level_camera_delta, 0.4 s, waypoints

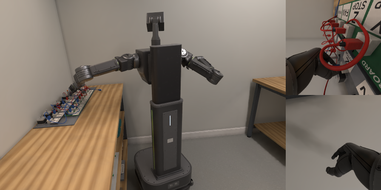R 458 389 1685, 32 68 66, -83 -12 54, 17, tips 13 19 104, 13 60 105, 5 36 62, -8 34 55, -18 33 50. L -655 473 1371, -72 69 -1, 15 14 -98, 4, tips 12 -28 104, 13 -52 106, 5 -38 53, -9 -36 47, -18 -35 43. Base. Camera 526, -2 36 93, 100 6 0

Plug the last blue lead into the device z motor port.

R499500500500500500499t500500500i500500500m500500500r500500500l501500499 L498510499500500500496t511468483i507534481m500500501r500500500l500500501 B500500500
